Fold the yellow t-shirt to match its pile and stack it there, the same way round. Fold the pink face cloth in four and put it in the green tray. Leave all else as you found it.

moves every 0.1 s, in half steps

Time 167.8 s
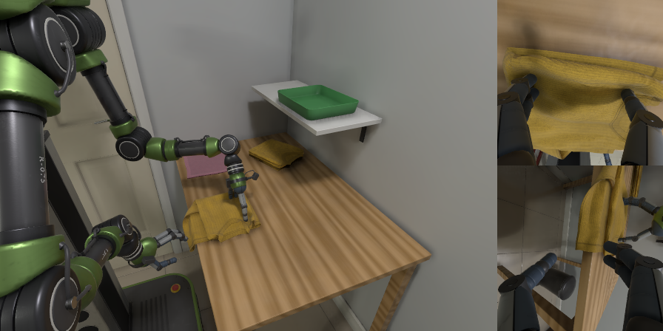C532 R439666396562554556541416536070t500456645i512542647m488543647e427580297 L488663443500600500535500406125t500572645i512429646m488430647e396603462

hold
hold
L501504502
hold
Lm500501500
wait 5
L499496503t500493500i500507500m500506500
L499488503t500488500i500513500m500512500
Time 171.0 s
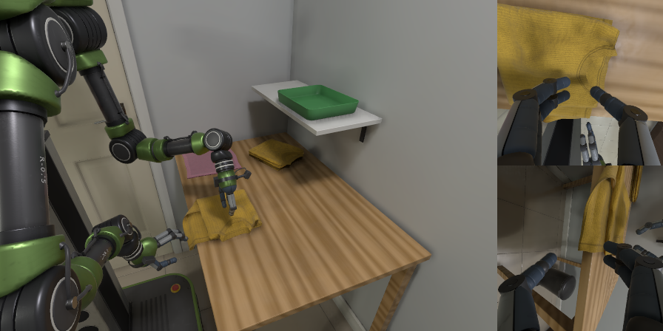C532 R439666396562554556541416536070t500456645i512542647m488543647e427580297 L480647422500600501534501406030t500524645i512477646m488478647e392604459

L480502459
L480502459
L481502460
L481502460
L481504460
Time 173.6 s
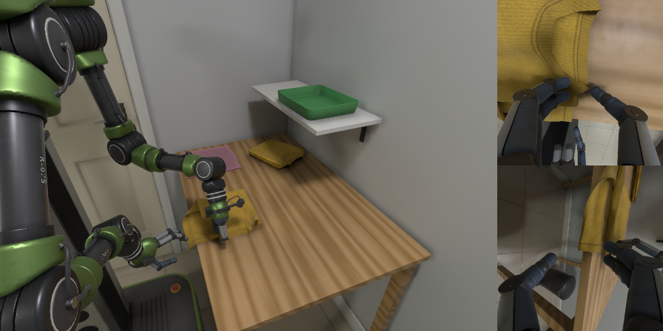C532 R439666396562554556541416536070t500456645i512542647m488543647e427580297 L474662406497600509533509406030t500524645i512477646m488478647e392603456

L499516503503500503500
hold
L499504503
Lm500499500
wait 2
Lt500497500i500504500m500503500
L498502505t500496500m500504500
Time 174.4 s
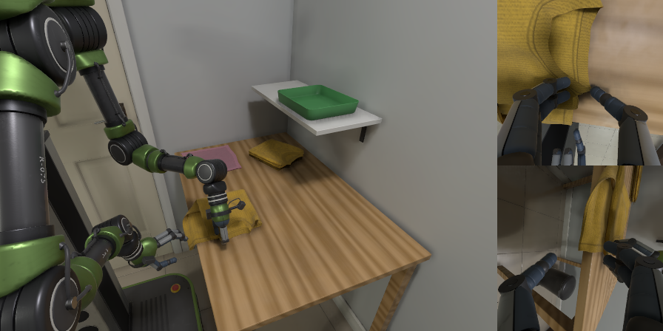C532 R439666396562554556541416536070t500456645i512542647m488543647e427580297 L474664406496599510533511406028t500523645i512478646m488478646e393603455

L497502508t500496500i500505500
L495502509t500496500i500505500m500504500
L495502509t500496500i500505500m500504500
L495502509t500496500i500505500
L495502509t500496500i500505500m500503501
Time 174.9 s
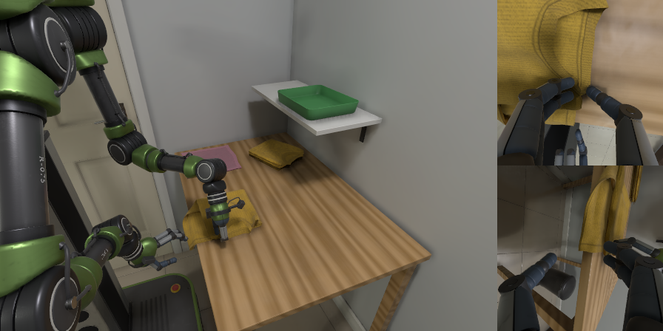C532 R439666396562554556541416536070t500456645i512542647m488543647e427580297 L474664407496599510533511406016t500517645i512484646m488484646e392603456

L495502509t500496500i500505500m500503501
L495502509t500496500i500505500m500503501
L495502509t500495500i500505500m500504500
Lt500495500i500505500m500504500
Lt500495500i500505500m500504501
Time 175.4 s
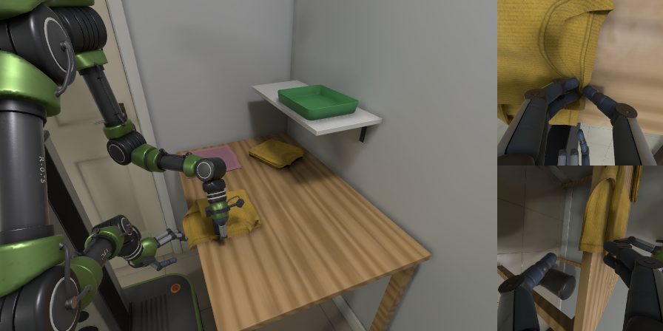C532 R439666396562554556541416536070t500456645i512542647m488543647e427580297 L474663409496599510533511406006t500512646i512489647m488489646e392604456

Lt500494500i500505500m500504501
Lt500494499i500506499m500505500
Lt500493499i500507499m500506499
Lt500497499i500503499m500502499
Lt500482491i500514494m500513494
Lt500469480i500526486m500525487
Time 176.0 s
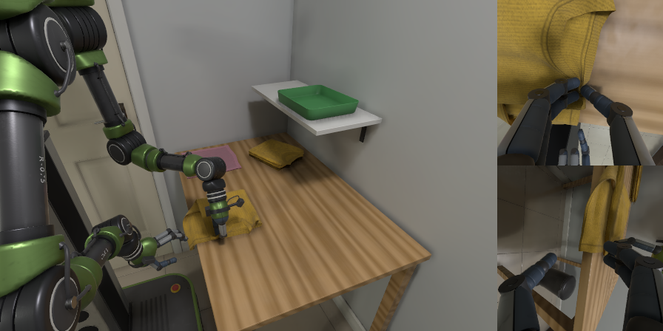C532 R439666396562554556541416536070t500456645i512542647m488543647e427580297 L474663409496599510533511406000t500508646i512492647m488493647e391604456

L498506501500500500500t500461470i500533480m500532481
Lt500463471
L496504502i500530481
Lt500464472
hold
L496500502
L497494503497500499500
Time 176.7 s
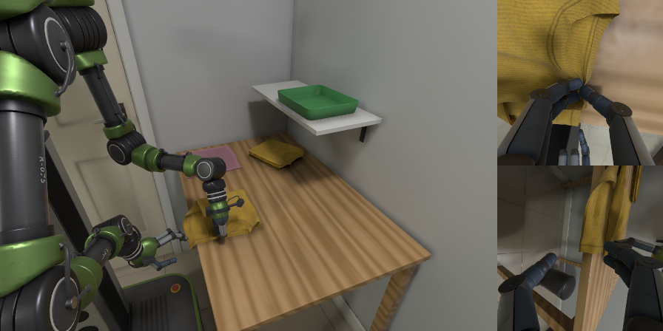C532 R439666396562554556541416536070t500456645i512542647m488543647e427580297 L474663409496599510533511406000t500506645i512495646m488493646e392604456

L498484505
L499474507495500498500
L501468508493500499500
L501466508492500497500
L501470508
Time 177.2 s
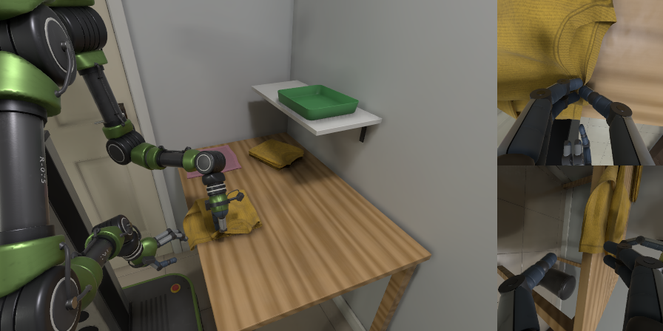C532 R439666396562554556541416536070t500456645i512542647m488543647e427580297 L474658410498600506533507406000t500506645i512495646m488494646e390604457

L501474506
L500484504497500499500
hold
hold
L498498501
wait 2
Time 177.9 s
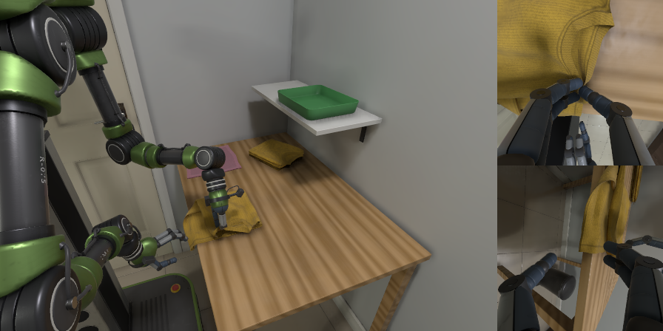C532 R439666396562554556541416536070t500456645i512542647m488543647e427580297 L474656411498600505533505406000t500506645i512495646m488494646e390604458

L499492503497500499500
L501484506
L503474512492500497500
L505468517489500496500
L505466522487500495500
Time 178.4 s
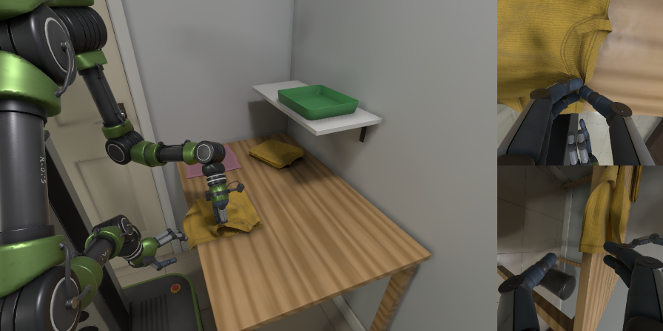C532 R439666396562554556541416536070t500456645i512542647m488543647e427580297 L475652412500600501533501406000t500506645i512495646m488494646e389604458

L507464525487500495500
L509464526485500496500
L512466527485500496500
L513468529485500496500
L512472532487500495500
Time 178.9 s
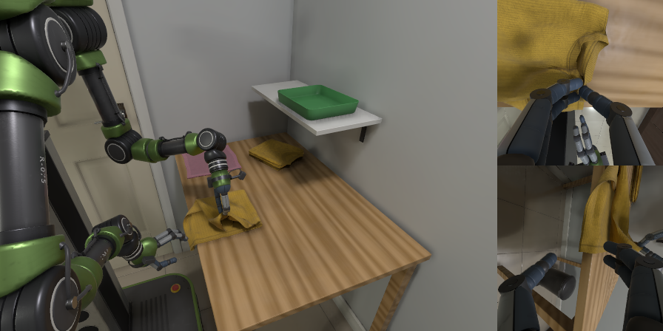C532 R439666396562554556541416536070t500456645i512542647m488543647e427580297 L478645417503599490533490406000t500506645i512495646m488494646e387604460

L513474534487500495500
L513476536487500495500
L514478537485500496500
L514480537485500496500
L515482539484500494500
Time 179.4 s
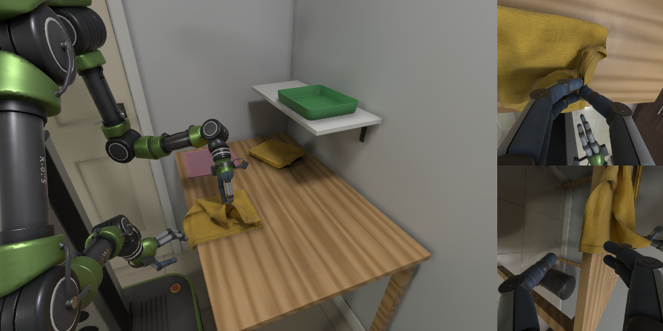C532 R439666396562554556541416536070t500456645i512542647m488543647e427580297 L481640424506598480532479408000t500505645i512495646m488494646e387604461

L517482538484500494500
L517484538484500494500
L515486539484500494500
L513490534487500495500
L509494526489500496500
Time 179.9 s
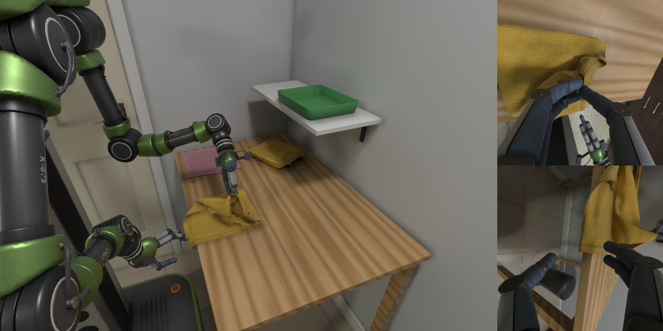C532 R439666396562554556541416536070t500456645i512542647m488543647e427580297 L485637432511595470531468411000t500505645i512495646m488494646e388604463

L505496517
hold
hold
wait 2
R499502507
R502504514 L498496505497500499500
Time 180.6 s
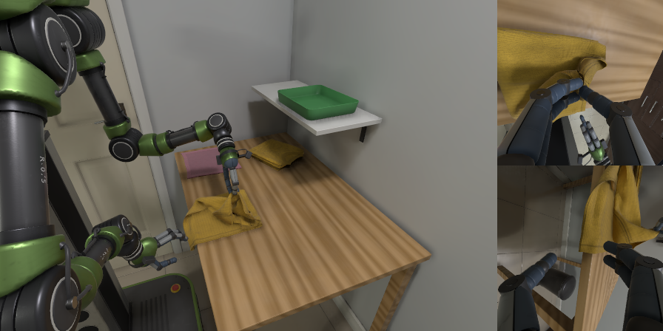C532 R439667396562554556541416536070t500456645i512542647m488543647e427581297 L485637433511594468531466411000t500505645i512495646m488494646e388604463

R506506524500502500500 L499496507
R508508529 L499494512495500498500
R510508533500504500500 L499494513
R512506536500504500500 L499494513495500498500
R513504536500504500500 L499494513
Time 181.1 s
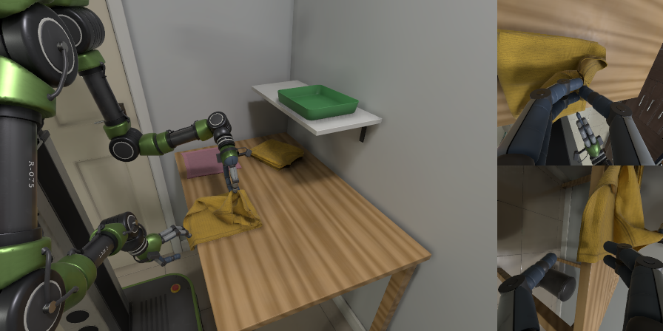C532 R441668401563554555541416535070t500456645i512542647m488543647e417584300 L485636435512593466530464412000t500505645i512495646m488494646e388604464

R518504536500504500500 L499494513496500500500
R519502533499504498500 L499494513497500499500
R519502533499504498500 L499494512497500499500
R520500531500504500500 L498494510497500497500
R522496530500504500500 L500496509
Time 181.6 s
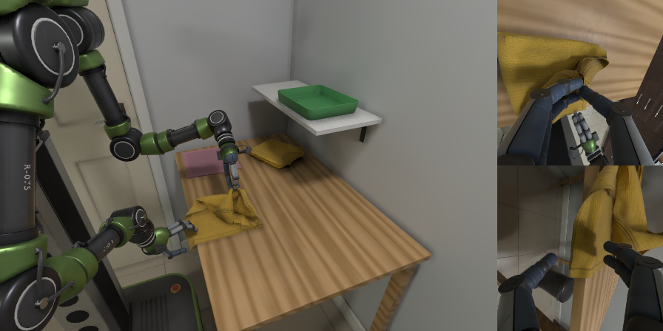C532 R445669408565554553542416534070t500456645i512542647m488543647e409589306 L486635437513592463530461413000t500505645i512495646m488494646e389604464

R524492529500504500500 L500496509497500499500
R522486525500504500500 L499496507497500499500
R517478519500504500500 L498496505
R509470511500504500500
R503462507 L499498503
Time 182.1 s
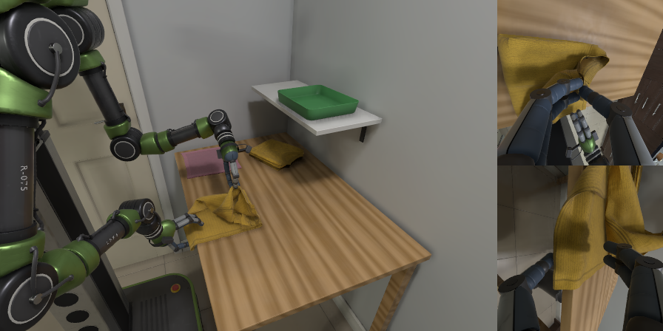C532 R449666413566554552543416533070t500456645i512542647m488543647e405591310 L486635439513591462530460414000t500505645i512495646m488494646e389604464

R502460505
R502460505
R504462505
R505462507
R510462507
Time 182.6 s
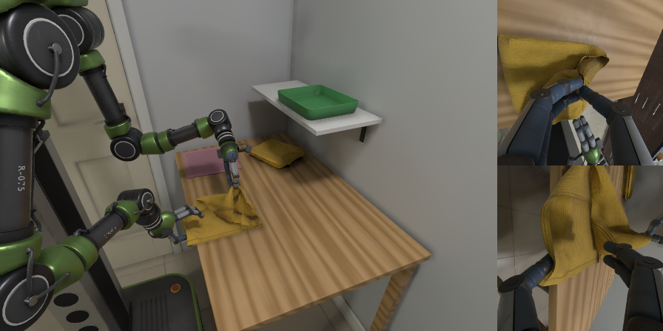C532 R450658414566555551543416533070t500456645i512542647m488543647e403591310 L486635439513591462530460414000t500505645i512495646m488494646e389604464

R513464510498502501500
R517468510
R521472513497500503500
R525474513
R528476514
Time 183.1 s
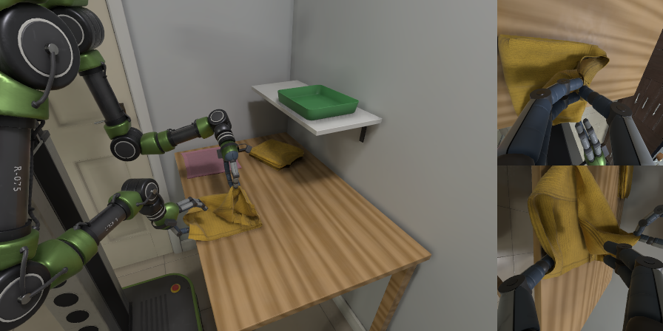C532 R454652416566556550545417534070t500456645i512542647m488543647e399592313 L486635439513591462530460413000t500505645i512495646m488494646e389604464

R528478514498500501500
R523482512
R520486511
hold
hold
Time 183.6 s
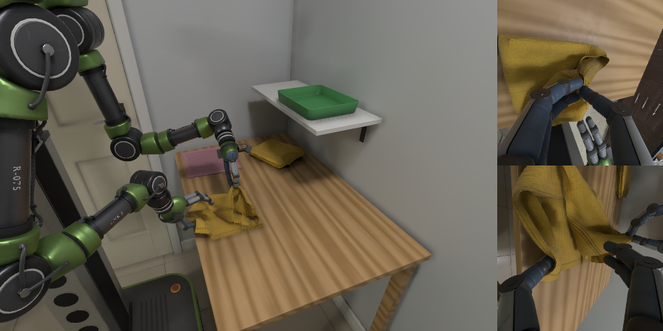C532 R459648418565557550545418535070t500456645i512542647m488543647e396594318 L486635439513591462530460414000t500505645i512495646m488494646e389604464

hold
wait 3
R501496502499500503500
R503492503
R510486507497500503500
R512482508495500504500
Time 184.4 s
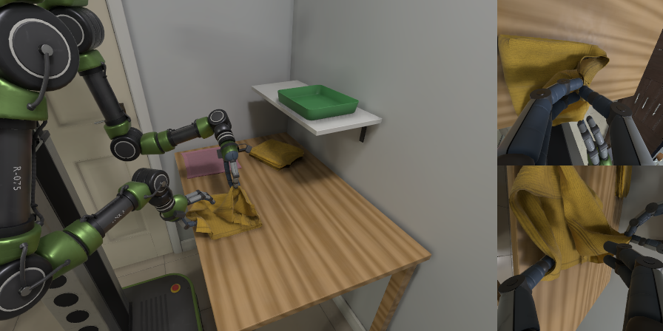C532 R460647419565558549546419535070t500456645i512542647m488543647e396595320 L486635439513591462530460414000t500505645i512495646m488494646e389604464

R516480511496500506500
R516482512494500507500
R519484514494500507500
R519486514494500507500
R522488515494500507500
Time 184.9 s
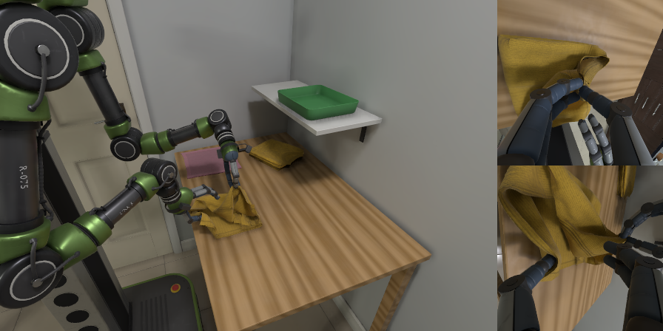C532 R464644421562563547550422538070t500456645i512542647m488543647e396598327 L486635439513591462530460414000t500505645i512495646m488494646e389604464

R521490513494500507500
R517494514496500506500
R513496510
R508498508499500503500
hold
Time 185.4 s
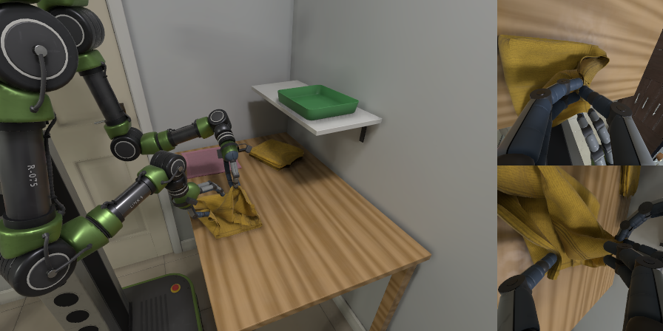C532 R467643424559566546553425540070t500456645i512542647m488543647e397600333 L486635439513591462530460414000t500505645i512495646m488494646e389604464

hold
hold
R497498499
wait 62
R491498500
R484498498
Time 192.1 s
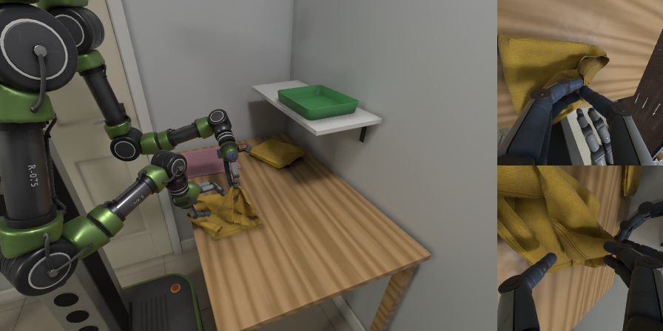C532 R467643424559567545553426540070t500456645i512542647m488543647e398600333 L486635439513591462530460414000t500505645i512495646m488494646e389604464

R472498497
R463496496
R456496495501500497500
R455498496
R455498496
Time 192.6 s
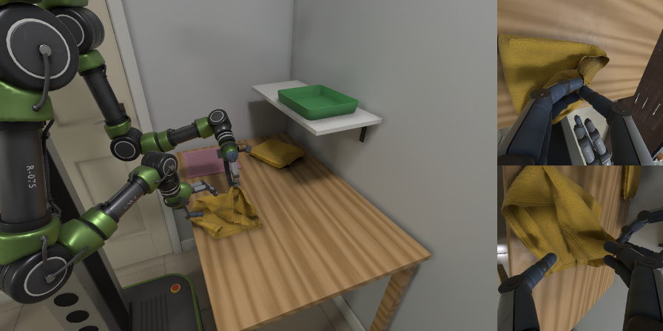C532 R460642423560566546552425540070t500456645i512542647m488543647e399598328 L486635439513591462530460414000t500505645i512495646m488494646e389604464

R455500496
R454502499502500499500
R454506499
R456512500501500497500
R458516499501500497500
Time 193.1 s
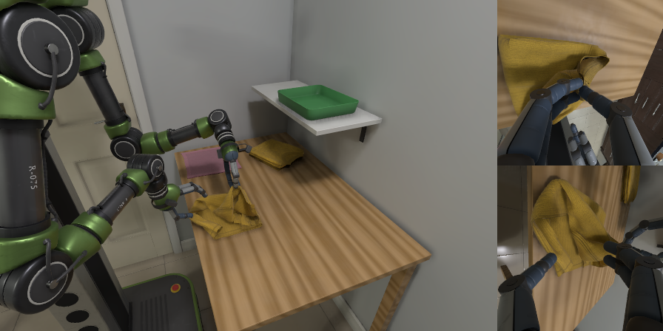C532 R451643423560565546552424539070t500456645i512542647m488543647e403597321 L486635439513591462530460414000t500505645i512495646m488494646e389604464

R464522503
R469528505502500499500
R478534505
R486538504
R497534508
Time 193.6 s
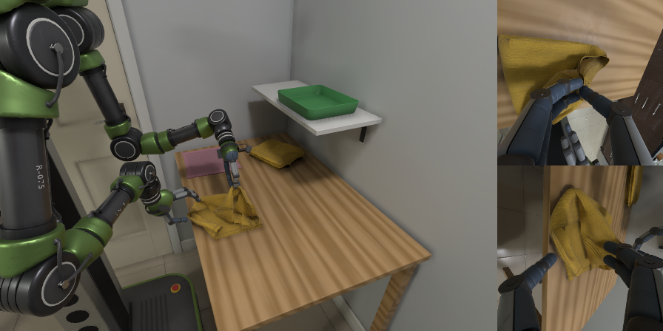C532 R446649424561564546551423539070t500456645i512542647m488543647e408596320 L486635439513591462530460414000t500505645i512495646m488494646e389604464

R506528515
R519516518
R527508521
R534502522
R536498522
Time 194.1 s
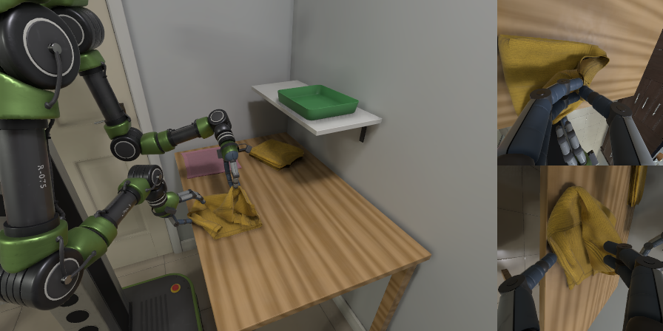C532 R450653427561564546551424539070t500456645i512542647m488543647e406598324 L486635439513591462530460414000t500505645i512495646m488494646e389604464

R537496521
R535494520
R536494522
R536492522
R537494521
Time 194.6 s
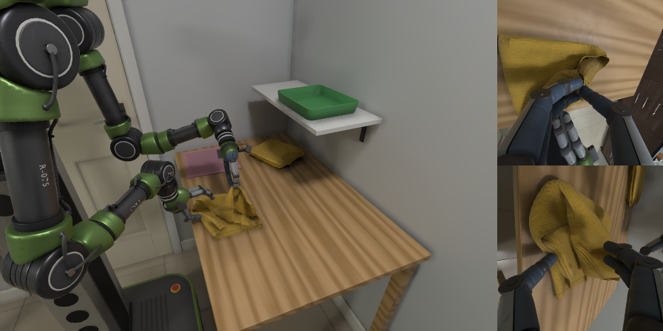C532 R458652432561564546551424539070t500456645i512542647m488543647e404600331 L486635439513591462530460414000t500505645i512495646m488494646e389604464

R537496519
R537498519
R537498519
R531500517
R525500513
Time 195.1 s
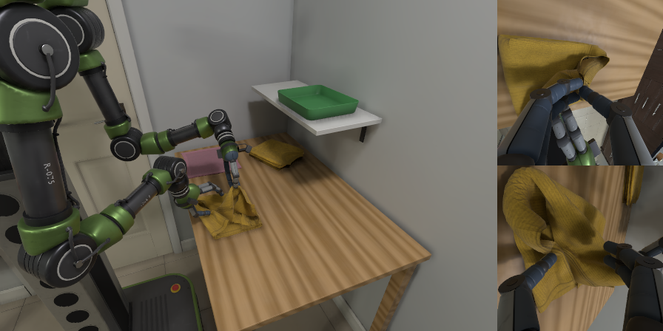C532 R466652436561564546551424539070t500456645i512542647m488543647e404602338 L486635439513591462530460414000t500505645i512495646m488494646e389604464

hold
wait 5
R497500499
hold
hold
R496496495
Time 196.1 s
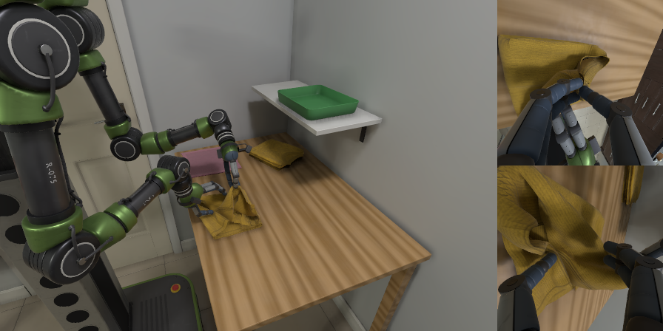C532 R467652436561564546551424539070t500456645i512542647m488543647e405603340 L486635439513591462530460414000t500505645i512495646m488494646e389604464

R492492492
R485486487501498497500
R480484485503496497500
R474486485505494496500
R470490487505492496500
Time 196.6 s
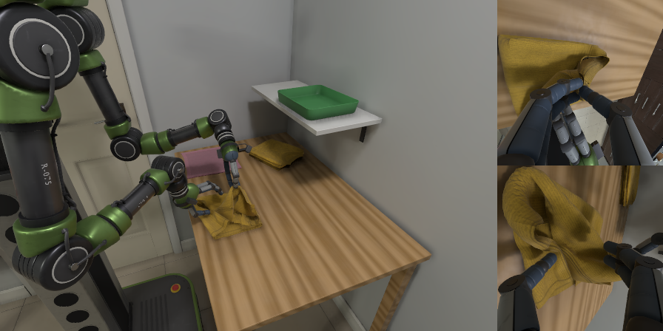C532 R464650434561563549549422539070t500456645i512542647m488543647e403602336 L486635439513591462530460414000t500505645i512495646m488494646e389604464

R469492494504490494500
R470496500504488494500
R478498514504488494500
R486500523505490496500
R494502531503492497500
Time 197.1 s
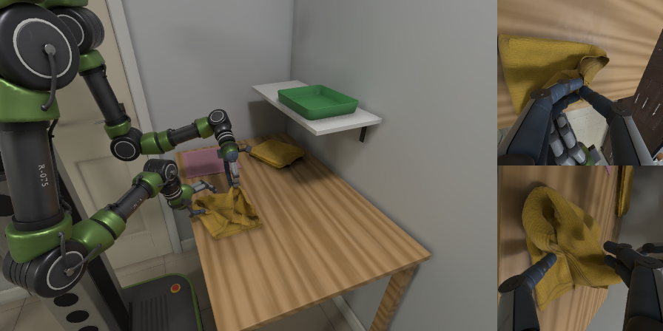C532 R460649436559559555543419540070t500456645i512542647m488543647e403600332 L486635439513591462530460414000t500505645i512495646m488494646e389604464

R499502533503494497500
R500502535503496497500
R502502534503496497500
R504504533
R506506533
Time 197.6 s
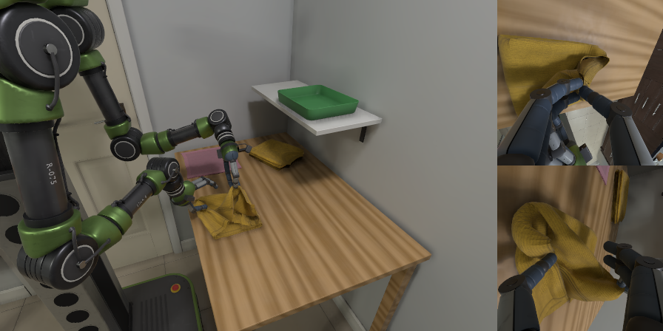C532 R460650443559557558540418540070t500456645i512542647m488543647e406602336 L486635439513591462530460414000t500505645i512495646m488494646e389604464

R506506534502498499500
R507506532502498499500
R508506527
R507506521
hold
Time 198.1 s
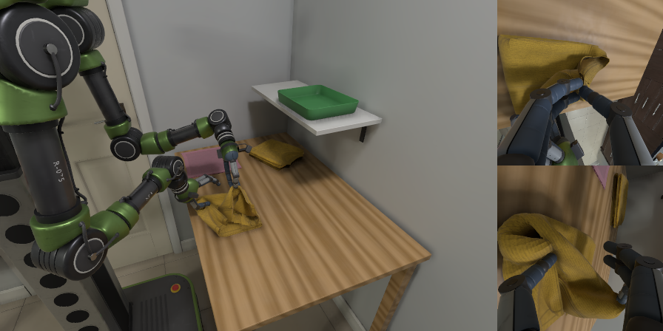C532 R462651449558556559540417540070t500456645i512542647m488543647e408603341 L486635439513591462530460414000t500505645i512495646m488494646e389604464

hold
hold
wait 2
L496498491503500501500
L492500482505500502500
L487500471508500503500
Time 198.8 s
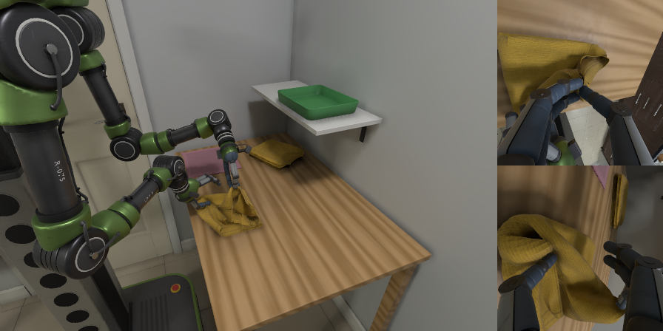C532 R462651449558556559540417540070t500456645i512542647m488543647e408603342 L485635437513592463530461413000t500505645i512495646m488494646e388604464

L485502461512500503500
L483504455515500504500
L482508453516500506500
L482510453513500505500
L481512456513500505500
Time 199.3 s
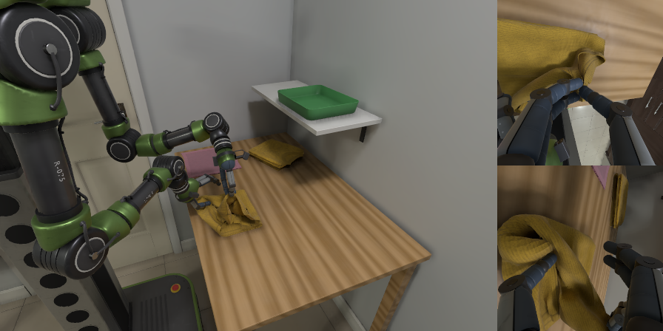C532 R462651449558556559540417540070t500456645i512542647m488543647e408603342 L482636429509596473531471409000t500505645i512495646m488494646e387604463

R495498498 L481516456512500503500
R492496492 L482520458512500503500
R483492481 L483520462511500504500
R476490471 L483520466511500504500
R472488466 L485518471508500503500
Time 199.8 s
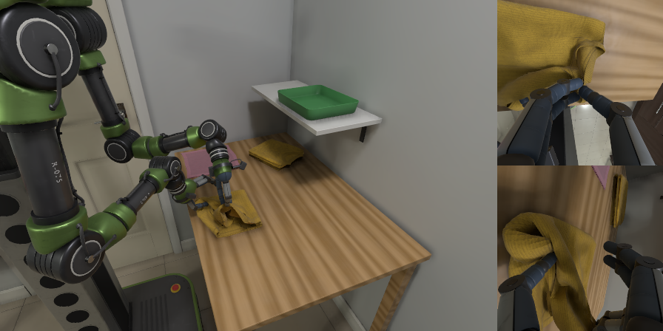C532 R460650446558556559540417540070t500456645i512542647m488543647e407603339 L479640421506598481532480407000t500505645i512495646m488494646e386604461

R469488463 L487516475508500503500
R469488463 L490516478508500503500
R468490462 L490516478510500502500
R469492463 L491516480510500502500
R467492464501500497500 L489516481510500502500
